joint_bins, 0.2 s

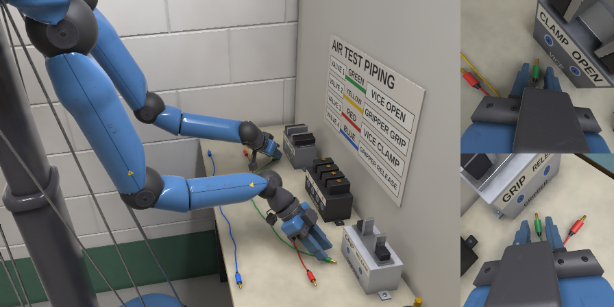R joints -4 6 76 -40 -57 65, 571 -298 36, 49 -50 -71, -72 -70 0, 30. L joints -13 17 60 -43 -51 68, 638 205 30, 59 41 -70, 57 -82 0, 30. Torso joints 830. Base. Camera 167 -953 770, 22 83 -51, 96 -28 -5

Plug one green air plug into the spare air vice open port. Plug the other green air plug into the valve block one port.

129 129 120 125 135 132 1 128 129 122 124 131 133 1 128 128 128 128
